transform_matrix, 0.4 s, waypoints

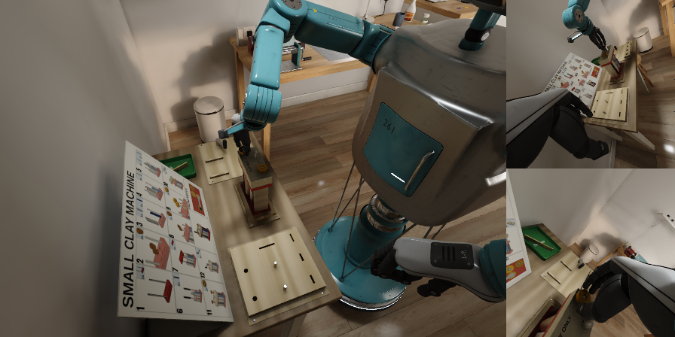R 514 -171 203, 0 -1 -100, -2 -100 1, 27, tips 15 25 124, 25 66 126, 7 67 125. L 401 280 253, 0 0 -100, -69 72 0, 35, tips 15 -12 125, 15 -81 126, 7 -43 74. Base. Camera 658 339 667, -22 -65 -72, -94 35 -3
right matrix: 1.000 -0.021 0.002 0.514 -0.021 -1.000 -0.011 -0.171 0.002 0.011 -1.000 0.203; gripper: 0.027; thumb: 0.015 0.025 0.124; index: 0.025 0.066 0.126; middle: 0.007 0.067 0.125
left matrix: -0.721 -0.693 -0.001 0.401 -0.693 0.721 -0.002 0.280 0.002 -0.001 -1.000 0.253; gripper: 0.035; thumb: 0.015 -0.012 0.125; index: 0.015 -0.081 0.126; middle: 0.007 -0.043 0.074
base: 0.000 0.000 0.000

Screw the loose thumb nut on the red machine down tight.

right matrix: 0.592 0.806 0.000 0.514 0.806 -0.592 -0.009 -0.171 -0.007 0.006 -1.000 0.203; gripper: 0.039; thumb: 0.015 0.020 0.124; index: 0.024 0.074 0.126; middle: 0.007 0.073 0.125
left matrix: -0.721 -0.693 -0.001 0.401 -0.693 0.721 -0.001 0.280 0.001 0.000 -1.000 0.252; gripper: 0.036; index: 0.015 -0.082 0.126
